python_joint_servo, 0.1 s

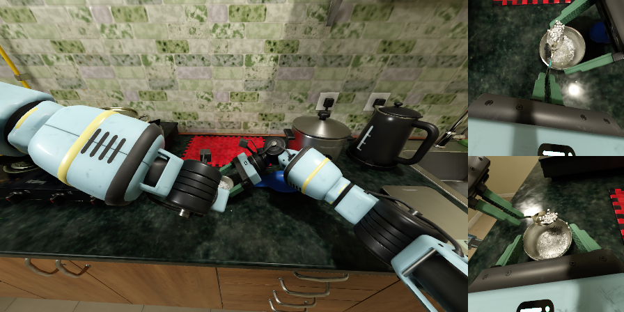R joints 100 12 -66 58 -58 74 -75, 575 62 41, -30 84 -46, 94 33 -1, 91. L joints 150 21 -120 122 -110 71 93, 503 93 56, 54 10 -83, -14 -97 -21, 7. Torso joints 358. Camera 219 4 415, 81 3 -58, 4 -100 0
right.servo_j([1.745, 0.207, -1.148, 1.019, -1.013, 1.285, -1.300])
right.gripper.move(0.091)
left.servo_j([2.612, 0.359, -2.095, 2.126, -1.912, 1.248, 1.624])
left.gripper.move(0.007)
torso.move(0.358)

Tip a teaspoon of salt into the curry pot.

right.servo_j([1.745, 0.207, -1.149, 1.020, -1.013, 1.284, -1.299])
right.gripper.move(0.085)
left.servo_j([2.640, 0.395, -2.062, 2.137, -1.878, 1.242, 1.585])
left.gripper.move(0.004)
